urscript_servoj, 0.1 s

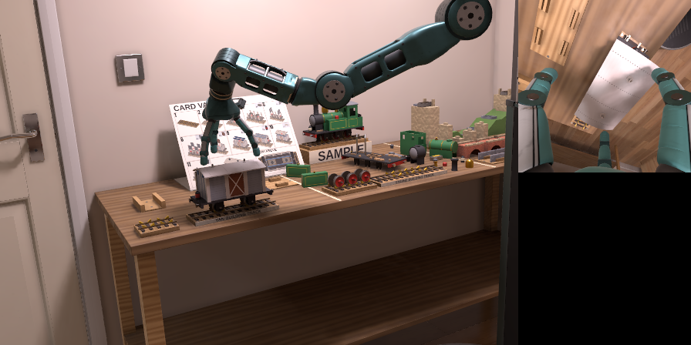R joints -3 58 56 -35 -93 -126, 675 -31 163, -1 0 -100, -51 86 0, 148, tips 0 -84 152, 73 42 152, -73 42 152. Torso joints 633. Base. Camera 435 1319 436, 11 -97 -24, -99 -10 -7
servoj([-0.0528, 1.0172, 0.9808, -0.6082, -1.6233, -2.2048])
rq_move(0)
set_thumb([0.000, -0.084, 0.152])
set_index([0.073, 0.042, 0.152])
set_middle([-0.073, 0.042, 0.152])
set_torso([0.633])
set_base([0.000, 0.000, 0.0000])

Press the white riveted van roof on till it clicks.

servoj([-0.0257, 1.0431, 0.8971, -0.5989, -1.5587, -2.1912])
set_thumb([0.000, -0.083, 0.152])
